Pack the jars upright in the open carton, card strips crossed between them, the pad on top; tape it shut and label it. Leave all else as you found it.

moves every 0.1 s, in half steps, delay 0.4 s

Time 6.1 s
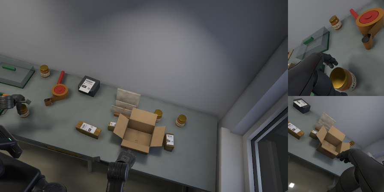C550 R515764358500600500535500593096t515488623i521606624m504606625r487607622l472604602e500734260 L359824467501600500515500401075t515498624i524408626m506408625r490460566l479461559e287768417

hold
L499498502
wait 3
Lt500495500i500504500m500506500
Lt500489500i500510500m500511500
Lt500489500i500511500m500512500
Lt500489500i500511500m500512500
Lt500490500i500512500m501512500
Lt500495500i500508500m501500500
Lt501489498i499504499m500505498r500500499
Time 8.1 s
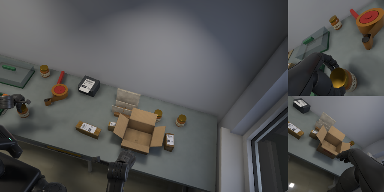C550 R516764358500600500535500593096t515488623i521606624m504606625r487607622l472604602e500734260 L359824467501600500515500401048t516485624i524422625m506422625r491460562l479461556e287768417

L499500502
Rr500499500 Lr499499498l500499498
Ri501500500m501500500r500480501l501492504
Ri502500500m502500500r501448487l503463506
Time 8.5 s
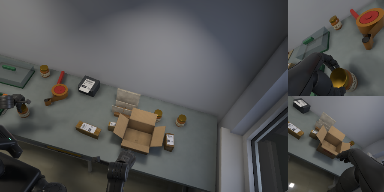C550 R516764358500600500536500593096t515488623i521606624m504606625r487607622l472604602e500734260 L359824467501600500515500401047t516485624i525422625m506422625r491460559l479460554e287768417

Rr502437457l507439486
Ri502500500r502456447l507444457 Lm499519494r500498499l500499499
Rr502484459l505472452
Rr501498486l501496471
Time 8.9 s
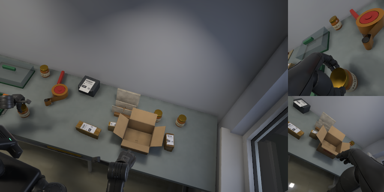C550 R516764358500600500535500593096t515488623i522605624m504606625r487595623l472600605e500734260 L359824467501600500515500401047t516485624i525422625m506422625r490459557l479459552e288768417

Rr500500498l500501493
R501500504t500502501i500494501m500497500r500500497l500500497 L498498499
R506504516500496500500t500508501i500489501m500492500r500501496l500500498 L498484499
R514510535500490500500t500511501i500488501m500488500 L499464502
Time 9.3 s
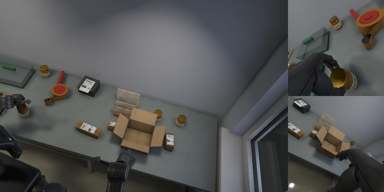C550 R516764358500600500536500593096t515488623i524605624m506606625r490540570l479538565e500734260 L359824467501600500515500401047t516485624i525422625m506422625r490458556l478458551e288768417

R526522567500480500500t500507501i500495500m500489500 L501428504
R540532593500474500500t500505500i500497500m500495500 L503400503
R547540612500470500500t500504501 L503382503e501462504
R549538614501468498500t500501500i500499500m501498500 L504384501e506460508
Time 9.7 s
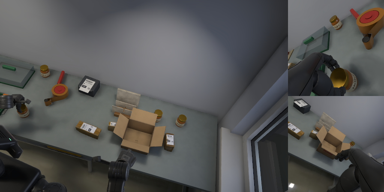C550 R516765360500600500534500594091t515493624i524597626m506601625r490540567l479539560e501734261 L359823467500600500515500401047t516485625i525423625m506422625r490457556l478458551e287768417

R543536602501470498500t500503500i500499500 L505402497499504502500e506466508
R537532586502474499500t500516500i499493500m500492499r500500498l500500498e557640631 L507422496499508502500
R533526579502478499500t500502500i500499500m500499500r500499500l501500500e532618628 L510434492500510500500
R536528592501474498500i500501500m500501500r500500501l501500500e516596636 L520438487500520500500
